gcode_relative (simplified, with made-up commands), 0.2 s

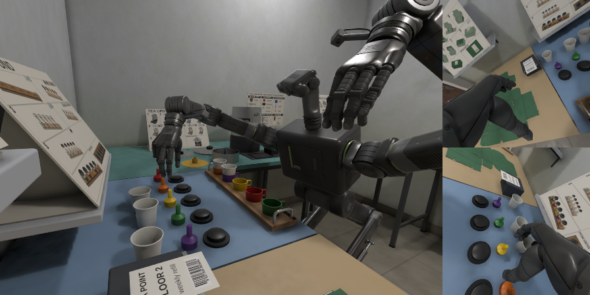R 674 -133 115, -1 1 -100, 69 72 0, 76, tips 15 1 124, 24 92 125, 6 92 125, -10 41 66, -22 39 60. L 517 300 302, 0 -1 -100, -100 0 0, 96, tips 15 12 123, 21 -106 124, 4 -106 125, -13 -107 122, -28 -104 102. Base. Camera 914 475 327, -56 -80 -21, -82 57 3

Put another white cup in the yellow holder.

T1 G91 G1 X46.5 Y4.7 Z-1.3 A0.0 B-0.3 C-2.4 S76.1
T2 G91 G1 X0.0 Y0.4 Z-0.1
